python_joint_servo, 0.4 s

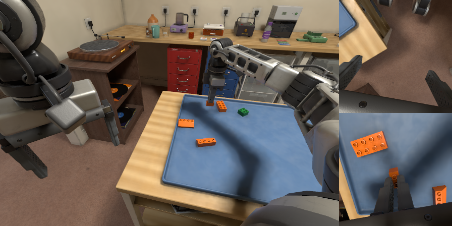R joints 65 63 -56 67 -105 96 127, 478 -499 859, 0 0 -100, -80 60 0, 8. L joints 98 13 -76 105 -78 103 -86, 342 -9 997, 0 0 -100, 0 100 0, 110. Torso joints 340. Base. Camera 112 -47 1224, 65 -43 -62, -55 -84 0
right.servo_j([1.142, 1.103, -0.982, 1.177, -1.825, 1.675, 2.214])
right.gripper.move(0.008)
left.servo_j([1.709, 0.232, -1.334, 1.829, -1.367, 1.792, -1.506])
left.gripper.move(0.110)
torso.move(0.340)
base.move(0.000, 0.000, 0.000)

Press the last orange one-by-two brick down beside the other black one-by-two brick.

right.servo_j([0.970, 1.460, -0.951, 1.476, -1.636, 1.584, 1.998])
right.gripper.move(0.000)
